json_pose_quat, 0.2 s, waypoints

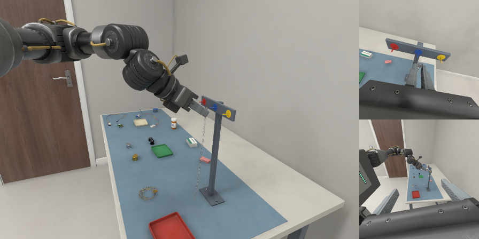R 464 -74 556, -8 97 -23, 96 13 24, 110. L 496 493 342, 80 15 -58, 18 -98 0, 11. Camera 303 -10 519, 23 91 -36, 97 -23 2
{"right": {"position": [0.464, -0.074, 0.556], "rotation": [0.403, -0.457, -0.636, -0.475], "gripper": 0.110}, "left": {"position": [0.496, 0.493, 0.342], "rotation": [0.042, -0.884, -0.082, -0.458], "gripper": 0.011}}

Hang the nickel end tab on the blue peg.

{"right": {"position": [0.465, -0.075, 0.556]}, "left": {"position": [0.502, 0.504, 0.342], "rotation": [0.042, -0.883, -0.082, -0.460], "gripper": 0.000}}
